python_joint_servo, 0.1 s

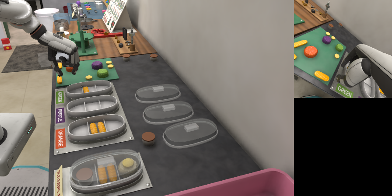R joints -56 -28 138 -44 52 40, 326 281 75, -2 -1 -100, 95 31 -2, 19, tips 21 38 177, 22 95 178, 9 61 105, -14 57 93, -30 55 84. Torso joints 320. Base. Camera 666 -704 563, 1 84 -54, 100 -1 1
arm.servo_j([-0.970, -0.492, 2.401, -0.770, 0.914, 0.702])
arm.gripper.move(0.019)
arm.move_thumb(0.021, 0.038, 0.177)
arm.move_index(0.022, 0.095, 0.178)
arm.move_middle(0.009, 0.061, 0.105)
arm.move_ring(-0.014, 0.057, 0.093)
arm.move_little(-0.030, 0.055, 0.084)
torso.move(0.320)
base.move(0.000, 0.000, 0.000)

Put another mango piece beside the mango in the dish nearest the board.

arm.servo_j([-1.142, -0.485, 2.417, -0.872, 0.981, 0.883])
arm.move_index(0.022, 0.094, 0.178)
arm.move_little(-0.029, 0.055, 0.084)
